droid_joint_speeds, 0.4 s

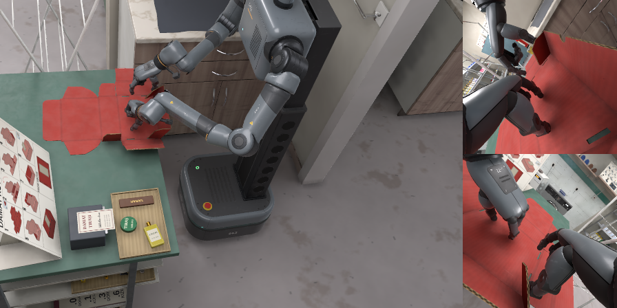R joints 0 21 -42 112 -14 -70 49, 479 -94 60, 4 -2 -100, 100 2 4, 47, tips 16 3 122, 27 89 124, 6 44 75, -13 40 67. L joints 29 37 -54 96 64 -43 -53, 535 31 21, 31 -6 -95, 3 100 -6, 34, tips 13 -14 124, 27 -84 126, 6 -44 71, -13 -40 63. Torso joints 799. Base. Camera 781 1264 1580, -31 -53 -79, -95 25 20

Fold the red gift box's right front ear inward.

[-0.05, -0.11, -0.04, 0.03, -0.04, -0.14, 0.09, 0.52, 0.001, 0.003, 0.001, 0.000, 0.000, 0.000, 0.000, 0.000, 0.000, 0.000, 0.000, 0.000, 0.01, -0.01, 0.00, -0.01, 0.00, 0.00, 0.00, 0.61, -0.002, 0.037, 0.000, 0.003, -0.040, 0.002, 0.000, 0.000, -0.007, 0.000, 0.000, -0.007, 0.000, 0.000, 0.000, 0.000]
